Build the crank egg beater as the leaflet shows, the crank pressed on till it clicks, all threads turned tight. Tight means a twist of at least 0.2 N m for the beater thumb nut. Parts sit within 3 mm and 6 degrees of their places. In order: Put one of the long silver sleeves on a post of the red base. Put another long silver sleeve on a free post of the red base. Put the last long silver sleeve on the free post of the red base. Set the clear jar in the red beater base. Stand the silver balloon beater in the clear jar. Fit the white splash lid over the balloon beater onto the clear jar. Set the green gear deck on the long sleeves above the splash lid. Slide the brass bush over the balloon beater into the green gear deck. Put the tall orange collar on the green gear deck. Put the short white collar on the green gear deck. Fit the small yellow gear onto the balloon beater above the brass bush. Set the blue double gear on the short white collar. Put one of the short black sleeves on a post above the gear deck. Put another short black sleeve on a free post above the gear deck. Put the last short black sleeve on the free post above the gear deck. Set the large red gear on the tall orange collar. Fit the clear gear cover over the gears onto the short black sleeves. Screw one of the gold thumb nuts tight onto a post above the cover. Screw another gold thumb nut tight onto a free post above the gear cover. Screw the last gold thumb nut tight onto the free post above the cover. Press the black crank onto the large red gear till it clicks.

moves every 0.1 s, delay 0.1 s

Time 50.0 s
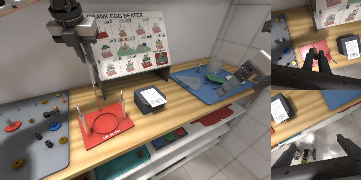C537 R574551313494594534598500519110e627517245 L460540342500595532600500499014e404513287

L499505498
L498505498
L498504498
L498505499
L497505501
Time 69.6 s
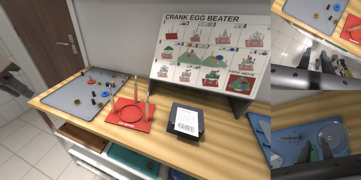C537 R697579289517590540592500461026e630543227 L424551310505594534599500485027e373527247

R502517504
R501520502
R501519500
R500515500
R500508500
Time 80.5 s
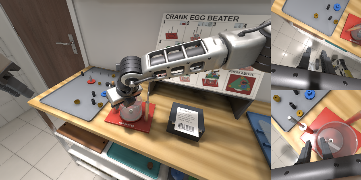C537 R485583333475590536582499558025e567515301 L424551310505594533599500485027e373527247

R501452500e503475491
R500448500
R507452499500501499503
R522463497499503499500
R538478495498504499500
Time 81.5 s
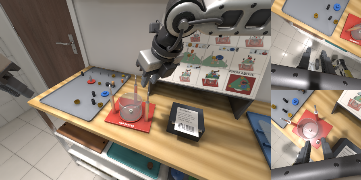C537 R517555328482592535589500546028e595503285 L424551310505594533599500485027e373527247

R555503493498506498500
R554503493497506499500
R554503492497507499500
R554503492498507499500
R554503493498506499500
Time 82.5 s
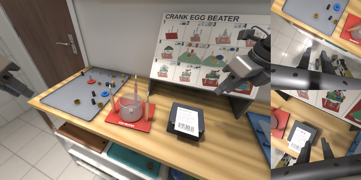C537 R573557320492595531597500525028e625519254 L424551310505594533599500485027e373527247

R554503492497506499500
R554502493498506499500
R554502493498507499500
R554502492498507499500
R554502492497506499500
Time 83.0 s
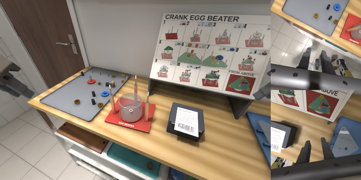C537 R602559316496596528599500513028e630530239 L424551310505594534599500485027e373528247

R553502493497506500500
R553503493498507500500
R554503492498507499500
R554502492498507499500
R554502493498507499500
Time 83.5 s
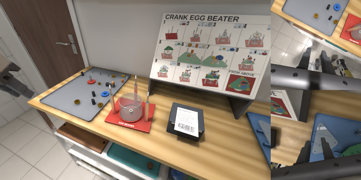C537 R631560311500597524600500501028e630534232 L424551310505594534599500485027e373527247

R554502493498506499500
R553502493498506500500
R553502493498507500500
R553502493498507499500
R552503494498506499500
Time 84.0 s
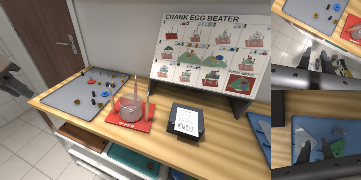C537 R663562306502598519599501488028e630532236 L424551310505594534599500485027e373527247

R549505495498506499500
R537508496499505499500e495487520
R519513499
R507511501
R501507501
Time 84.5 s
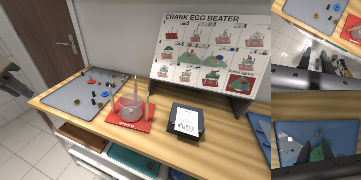C537 R679567304503598517598500481028e629528244 L424551310505594534599500485027e373527247

hold
hold
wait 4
R500500501
hold
hold
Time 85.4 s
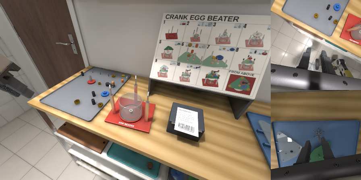C537 R679567305503598517598500481028e629528243 L424551310505594534599500485027e373527247

hold
R504506500499500500500
R507513499
R506519500
R503522499
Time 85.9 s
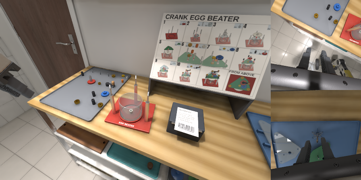C537 R681571304503599516598500481028e629528245 L424551310505594533599500485027e373527247

R501520499
R500516500
R499509501
hold
hold
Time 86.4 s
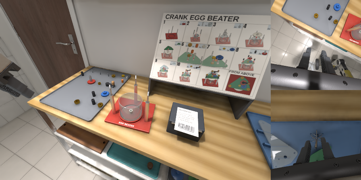C537 R681579305503599516598500481028e629530244 L424551310505594534599500485027e373527247

R500499500500500501472
hold
R500500500
hold
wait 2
R500491500
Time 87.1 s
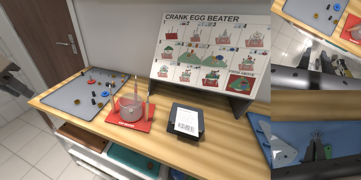C537 R681579304503599516598500481005e629530244 L424551310505594534599500485027e373527247

R500483500
R500480500
R500482500
R500489500
hold
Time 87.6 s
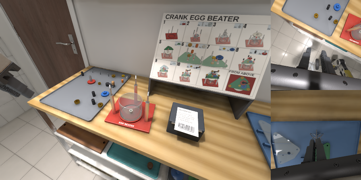C537 R681570304503599517598501481005e628528246 L424551310505594534599500485027e373527247

hold
hold
R487497502500498499500
R473494505500496499500
R461491507500495500500
R453490508500495501500
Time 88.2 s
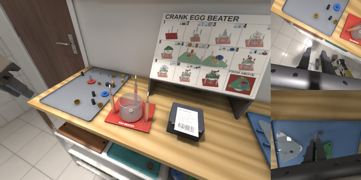C537 R676569305503599517599499484005e629529241 L424551310505594534599500485027e373527247

R449489509500494501500
R448488509500493501500
R448489509500493501500
R448489509500494501500
R447489509500494501500
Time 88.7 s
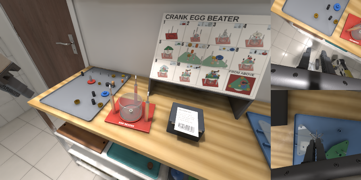C537 R649563310501599517600499495005e630532235 L424551310505594533599500485027e373527247

R447488510500493501500
R447488510499493501500
R447489510499493501500
R448489509500494501500e496487516
R448488509500494500500e496485516
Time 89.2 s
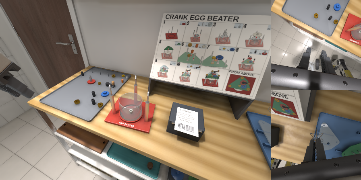C537 R618557316499599516600500509005e629528241 L424551310505594533599500485027e373527247

R448488509500493500500e494482520
R448489510500493501500
R448488510500494501500
R448489509500494500500
R448489509500493500500
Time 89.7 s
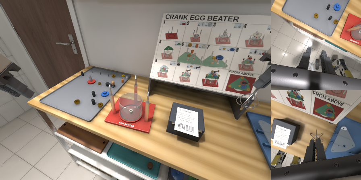C537 R590550321497599516598500520005e624518254 L424551310505594534599500485027e373527247

R448489509500493501500
R448488509500493501500e480478527
R448488509500494500500e476477528
R449488509500494500500e473478528
R448489509500493501500
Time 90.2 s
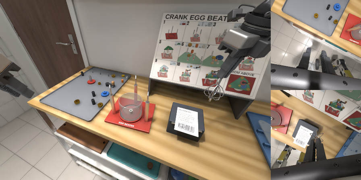C537 R562544326495599515595500532005e613507270 L424551310505594534599500485027e373527247

R449488509501493501500
R448488509501494500500
R448489509500494500500
R448489509500493500500
R449489510500493501500
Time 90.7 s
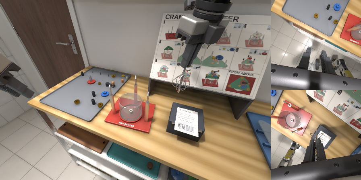C537 R536539331493599515591500542005e598500282 L424551310505594534599500485027e373527247

R449488509500494501500e456488517
R448488509501494500500e454488513
R449489509501494500500
R451491509501494500500
R457494508500494500500
